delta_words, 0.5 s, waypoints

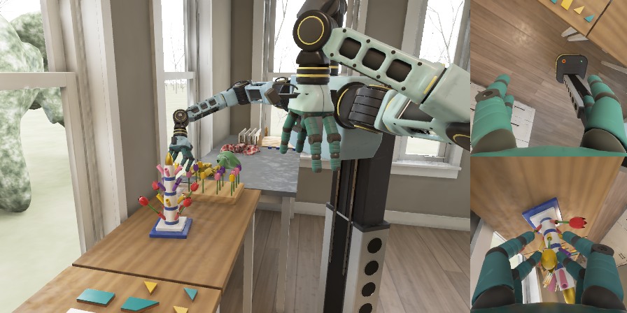R -226 393 1253, 2 85 -53, 91 -23 -34, 40, tips 19 -28 131, 19 28 131, -19 19 131, -19 -18 131. L 141 155 592, 0 100 0, -30 0 96, 112, tips 19 66 131, 19 -66 131, -19 -66 131, -19 66 131. Base. Camera 604, 0 26 97, 100 -1 0

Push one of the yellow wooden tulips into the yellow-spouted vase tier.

R down 7 near 6 tipaway 0 open 1t500500499i500500500m500485494r500515494 L right 0 B500500500
